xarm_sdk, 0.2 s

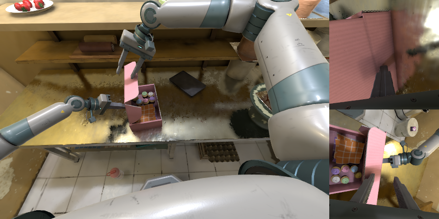R 615 71 304, 1 55 -83, 1 83 55, 54. L 611 128 68, 25 -74 -62, 1 64 -76, 0. Base. Head -12 54. Camera 127 -13 662, 57 -12 -81, -20 -98 0
right.set_servo_cartesian([615.0, 70.7, 303.7, 146.3, 0.0, 179.1])
right.set_gripper_position(359)
left.set_servo_cartesian([611.0, 128.4, 67.5, -129.1, 9.8, -169.2])
left.set_gripper_position(0)
base.move(0.0, 0.0, 0.0)
head.move(-11.5, 54.3)

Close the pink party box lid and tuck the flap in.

right.set_servo_cartesian([614.5, 47.1, 293.5, 145.0, 0.0, 179.1])
right.set_gripper_position(361)
left.set_servo_cartesian([611.1, 128.3, 67.4, -129.1, 9.9, -169.2])
left.set_gripper_position(3)
base.move(0.1, 0.0, 0.0)
